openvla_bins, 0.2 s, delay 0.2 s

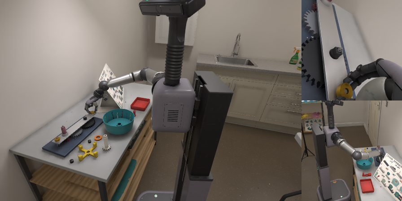R -400 76 1131, -3 88 47, -94 13 -31, 22, tips 14 22 104, 20 56 106, 5 57 105, -8 34 50. Base. Camera 688, 3 -88 -47

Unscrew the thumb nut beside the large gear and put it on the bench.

128 128 128 128 128 128 134 127 122 128 128 133 128 128 133 128 128 128 131 128 128 128
